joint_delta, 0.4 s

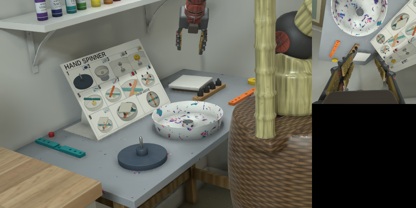R joints -1 -44 75 98 -55 25 -89, 531 -84 302, 54 -35 -76, 66 74 13, 62. Torso joints 243. Base. Camera -665 991 703, 75 -56 -35, -62 -78 -8

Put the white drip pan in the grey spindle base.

R499491499507499501501500 B535445541
